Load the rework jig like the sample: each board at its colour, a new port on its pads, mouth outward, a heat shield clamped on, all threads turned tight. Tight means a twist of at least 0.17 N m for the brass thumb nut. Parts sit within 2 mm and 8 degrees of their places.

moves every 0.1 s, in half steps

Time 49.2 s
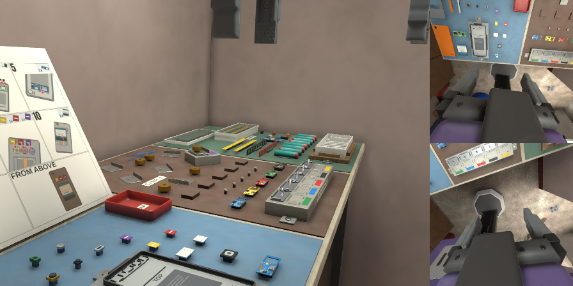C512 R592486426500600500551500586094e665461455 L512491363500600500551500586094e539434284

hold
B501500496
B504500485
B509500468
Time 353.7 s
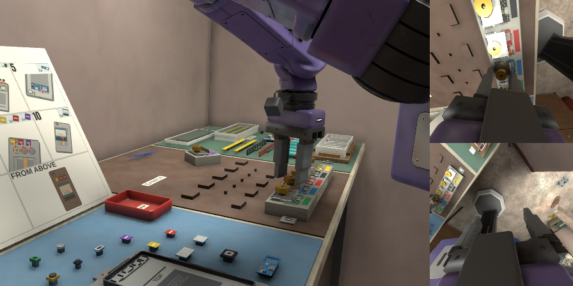C512 R622486462500600500586500550094e700462451 L539550420500600500576500434036e486460365

L500498500500340500500e530450505
L500498500500342500500
L500498500500342500500e537448506
L500500500500342500500
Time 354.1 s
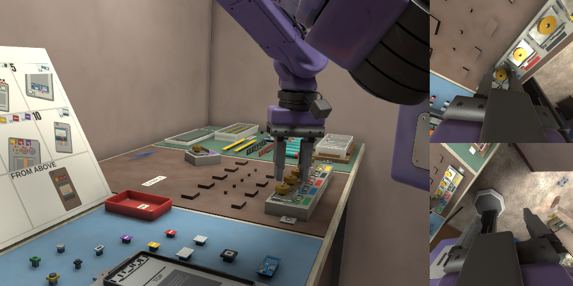C512 R622486462500600500586500550094e700462451 L539550420500600500600500505036e491452366

L500500500500340500500e547444508
L500500500500340500500
L500500500500340500500e558442509
L500500500500342500500
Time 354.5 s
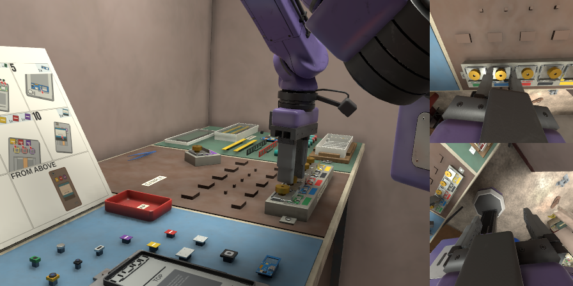C512 R622486462500600500586500550094e700462451 L539550420500600500551500586036e499442368

L500498500500350500500e567446509
L498498501502390499500
L498498501502436499476
hold
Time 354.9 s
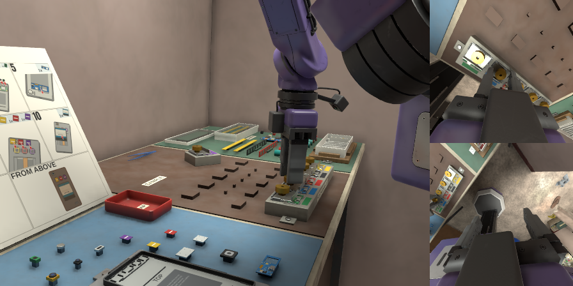C512 R623486462500600500586500550094e700462451 L539550419500600500486500599024e508435369

hold
hold
L498500501500508500500
L500500500500550500500
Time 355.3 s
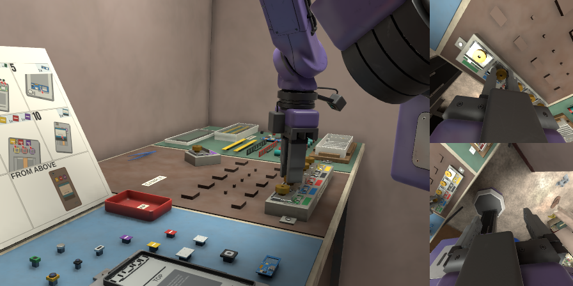C512 R623486462500600500586500550094e700462451 L539550419500600500483500598023e509435369

L500500500500596500500e450536494
L500500500500634500500
L500500500500650500500e428562489
L498500501500658500500
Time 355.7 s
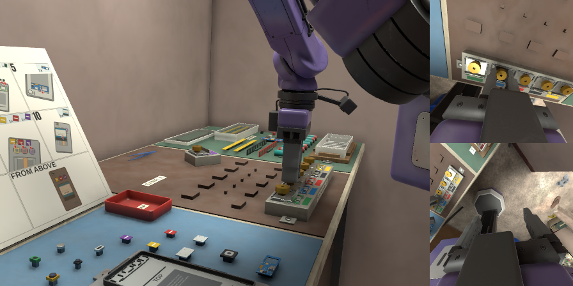C512 R622486462500600500586500550094e700462451 L539550419500600500542500591023e500441368

L498500501500658500500e436566489
L499500503500658500500
L499500503500658500500e451562491
L499500503500660500500
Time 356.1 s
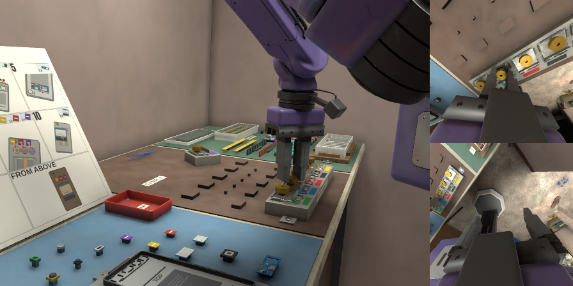C512 R622486462500600500586500550094e700461451 L539550419500600500596500527023e491451366

L499500503500660500500e460560491
L501500502502660499500
L501500502502658499500e470554493
L501500502502658499500
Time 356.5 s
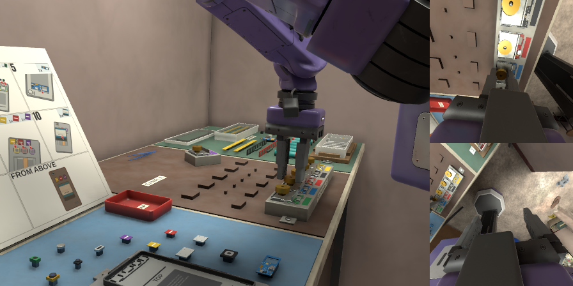C512 R622486462500600500586500550094e700462451 L539550419500600500582500443023e486460365

L501500502500658500500e475552495
L501500502500660500500
L501500502500660500500
L501500502502660499500e484544495
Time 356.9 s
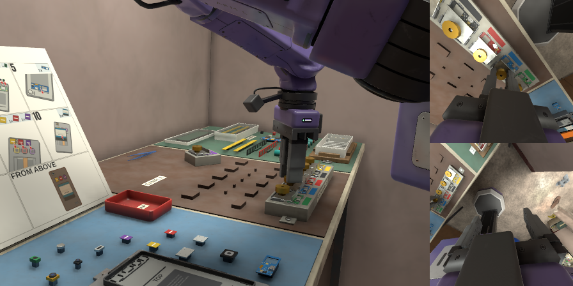C512 R622486462500600500586500550094e700462451 L539550419500600500509500400023e482467364

L500500500500658500500
L500500500500658500500e487544496
L500500500500660500500
L500500500500660500500e488544495
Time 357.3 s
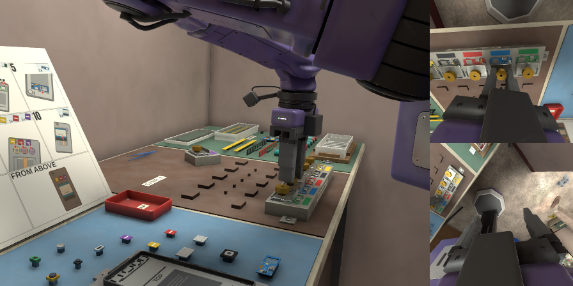C512 R622486462500600500586500550094e700462451 L539550420500600500438500421023e480474364

L500500500500660500500
L500500500500660500500e492542497
L500500500500652500500
L500500500500610500500
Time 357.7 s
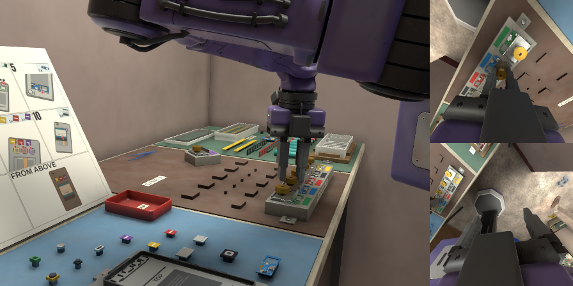C512 R622486462500600500586500550094e700461451 L539550420500600500400500508023e479480363

L500500500500564500500
hold
hold
hold
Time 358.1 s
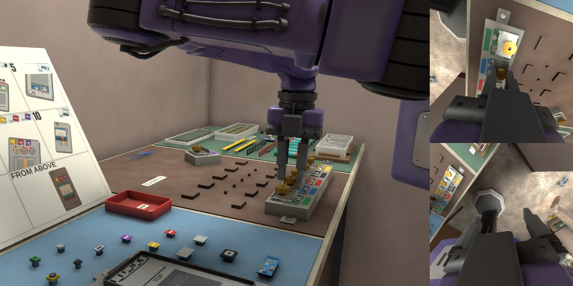C512 R623486462500600500586500550094e700461451 L539550420500600500406500534023e479481363

hold
L500500500500500500513
hold
hold
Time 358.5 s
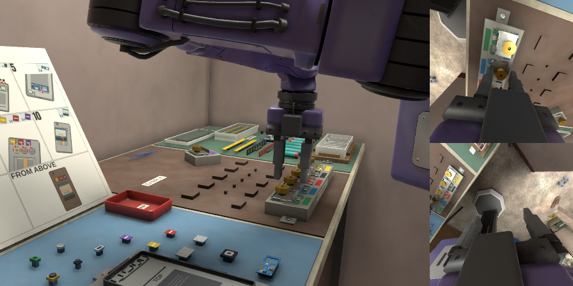C512 R622486462500600500586500550094e700462451 L539550420500600500406500535036e479481363

hold
L500500500500474500500
L500500500500426500500e499488498
L500500500500382500500
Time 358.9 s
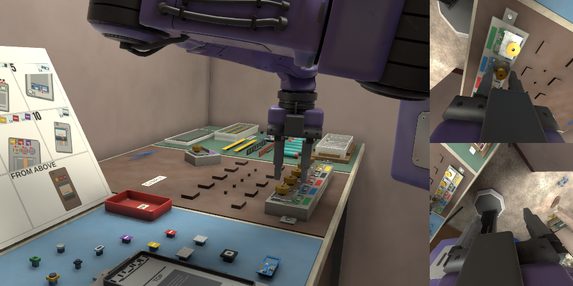C512 R622486462500600500586500550094e700461451 L539550420500600500403500523036e479481363

L500500500500356500500
L500500500500346500500e504464500
L500500500500342500500
L500500500500342500500e507466501
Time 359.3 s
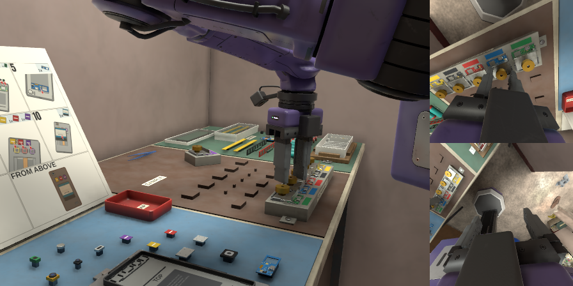C512 R622486462500600500586500550094e700461451 L539550420500600500423500437036e480475364

L500500500500342500500
L500500500500342500500e510462502
L500498500500340500500
L500498500500340500500e515456504
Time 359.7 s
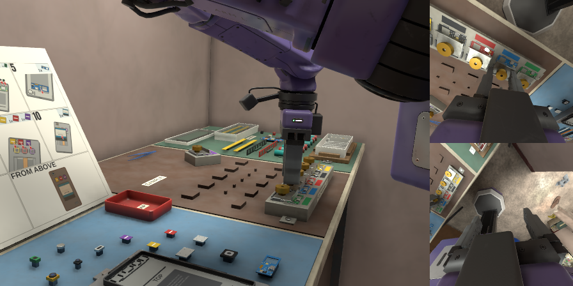C512 R622486462500600500586500550094e700461451 L539550420500600500498500400036e482469364

L500498500500340500500
L500500500499340498500e517458503
L500500500499340498500
L500500500500342500500e522456504
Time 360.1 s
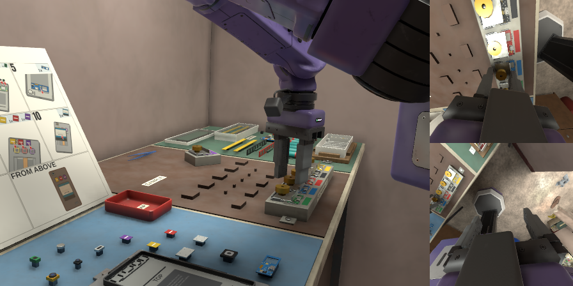C512 R622486462500600500586500550094e700461451 L539550420500600500576500435036e485462365

L500500500500342500500
L500500500500342500500e530450505
L500498500500340500500
L500498500500340500500e538444505
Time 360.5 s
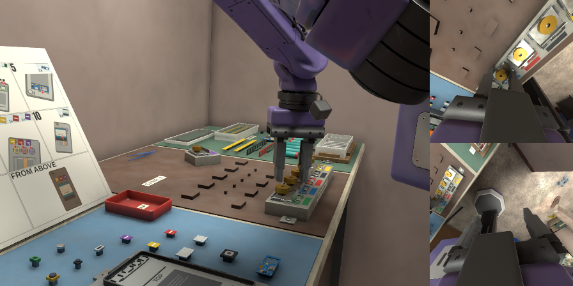C512 R622486462500600500586500550094e700461451 L539550420500600500599500516036e490454366

L500498500500340500500
L500500500499342498500e547444508
L500500500499342498500e554442509
L500500500500342500500e558442509
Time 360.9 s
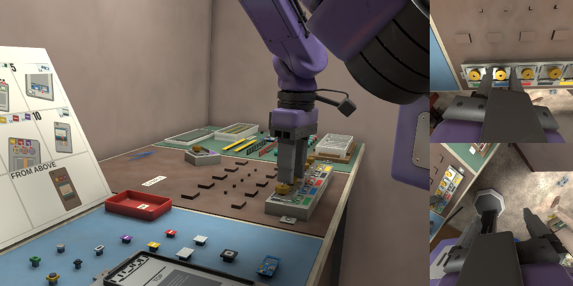C512 R622486462500600500586500550094e700461451 L539550420500600500560500580036e497444367

L500500500500340500500
L500500500500366500500e560452508
L498498501500414500500
L497498499500458500476
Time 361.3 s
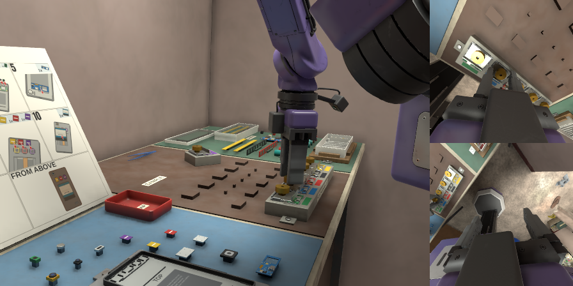C512 R623486462500600500586500550094e700461451 L540550420500600500486500599034e507436369

L497500499
L498500501
hold
L498500501501528502500
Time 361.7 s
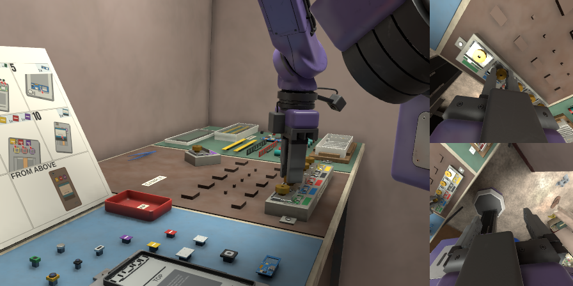C512 R623486462500600500586500550094e700462451 L540550419500600500483500598023e508436369

L498500501501574502500e463526494
L498500501501618502500
L498500501502644499500e434556489
L498500501500654500500e432562489
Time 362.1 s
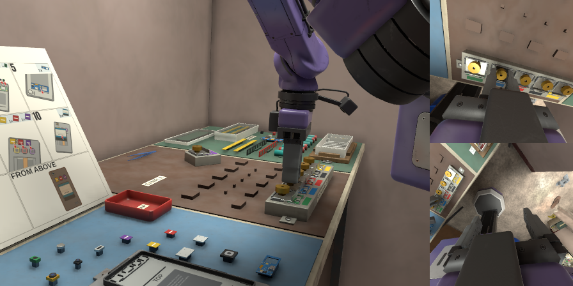C512 R623486462500600500586500550094e700462451 L540550419500600500532500595023e501441368

L498500501500658500500
L498500501500658500500e441564489
L499500503500660500500
L499500503500660500500e455560491
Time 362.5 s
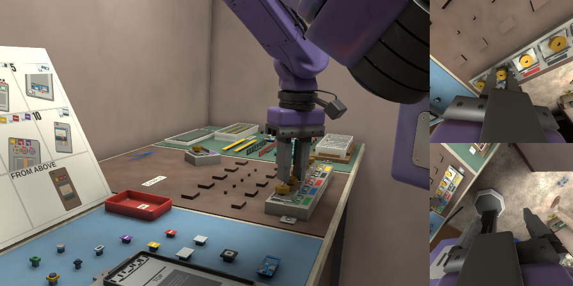C512 R622486462500600500586500550094e700461451 L539550419500600500596500526023e492450366

L499500503500660500500
L499500503500658500500e464558491
L499500503500658500500
L501500502500658500500e470556493
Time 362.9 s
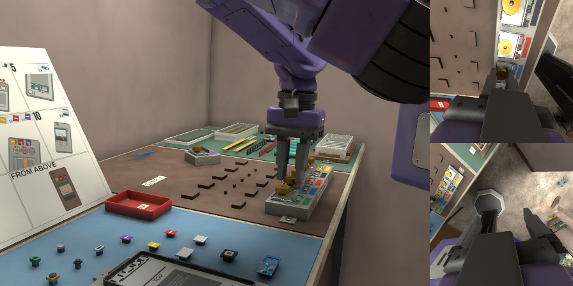C512 R622486462500600500586500550094e700462451 L539550419500600500582500443023e486459365

L501500502500660500500
L501500502500660500500
L501500502500660500500e479548493
L501500502500660500500
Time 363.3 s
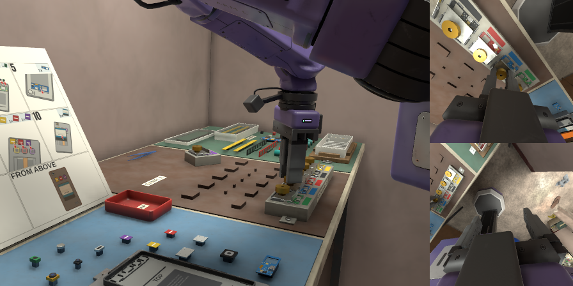C512 R622486462500600500586500550094e700461451 L539550419499600500509500400023e483466365

L501500502500658500500
L501500502500658500500e487542496
L500500500500658500500
L500500500500660500500e488546495
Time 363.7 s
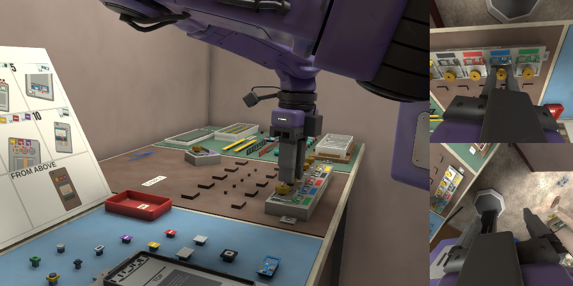C512 R622486462500600500586500550094e700462451 L539550420500600500430500428023e480473364

L500500500500660500500
L500500500500660500500e492542497
L500500500500660500500
L500500500500634500500
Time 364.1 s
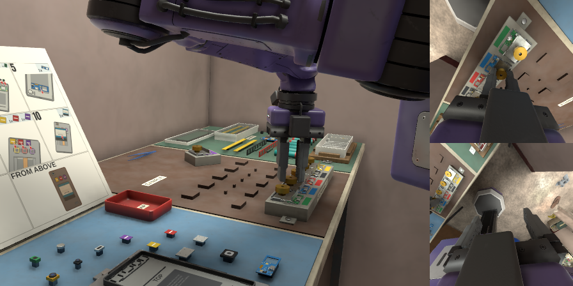C512 R623486462500600500586500550094e700461451 L539550420500600500400500508023e479480363

L500500500500586500500
L500500500500542500500
hold
hold
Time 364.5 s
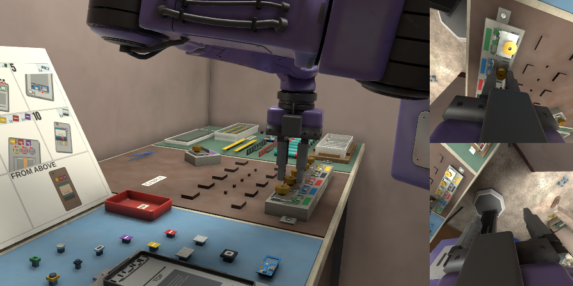C512 R623486462500600500586500550094e700461451 L539550420500600500406500534023e479482363

hold
L500500500500500500513
hold
hold
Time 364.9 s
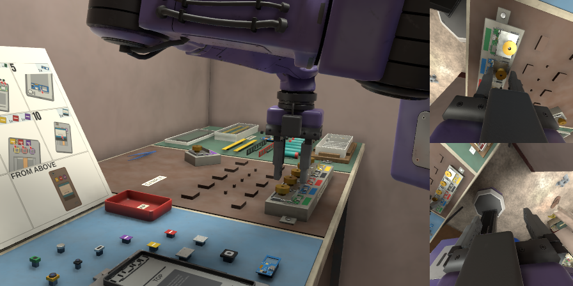C512 R622486462500600500586500550094e700461451 L539550420500600500406500534036e479482363

hold
L500500500500492500500
L500500500500454500500e499496498
L500500500500408500500
L499500498500372500500e505474502
